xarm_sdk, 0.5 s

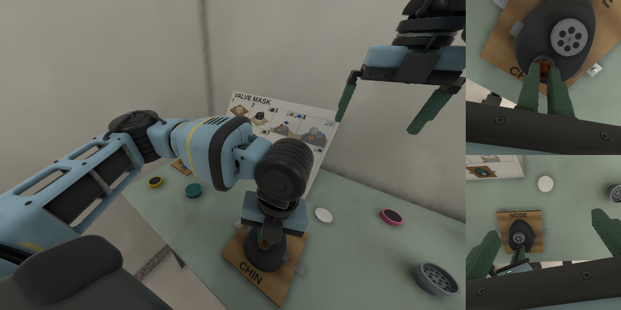R 598 -79 315, 0 -1 -100, 0 -100 1, 110. L 400 51 86, 0 0 -100, 23 -97 0, 11. Base. Camera 216 40 444, 71 37 -60, 46 -89 0
right.set_servo_cartesian([598.4, -78.8, 315.3, 179.7, 0.0, 0.1])
right.set_gripper_position(850)
left.set_servo_cartesian([400.4, 50.7, 85.9, -179.9, 0.1, 13.5])
left.set_gripper_position(83)
base.move(0.0, 0.0, 0.0)

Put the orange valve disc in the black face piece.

right.set_servo_cartesian([598.6, -78.9, 315.4, 179.7, 0.0, 0.1])
left.set_servo_cartesian([400.4, 50.6, 76.8, -179.9, 0.1, 13.5])
left.set_gripper_position(64)
base.move(-0.1, -0.1, 0.0)
